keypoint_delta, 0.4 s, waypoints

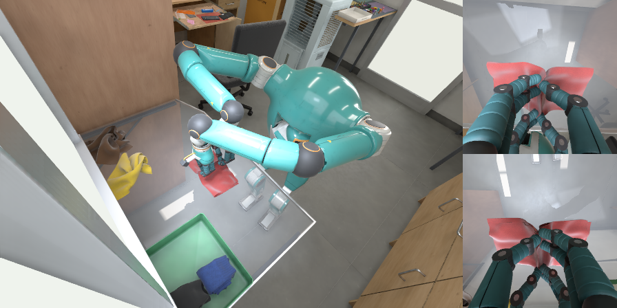R 44 684 513, -6 100 -4, 65 0 -76, 0, tips 0 -7 146, 12 6 146, -12 6 148. L -19 684 461, 6 100 5, -64 0 77, 0, tips 0 7 146, 12 -6 147, -12 -5 147. Base. Camera 1574, 9 78 62, 99 -12 0

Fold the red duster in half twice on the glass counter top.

R500488501501499499501499499t500524486i500484492m500479489 L500487499498499498498499498t500476487i500518491m500518491 B500500500
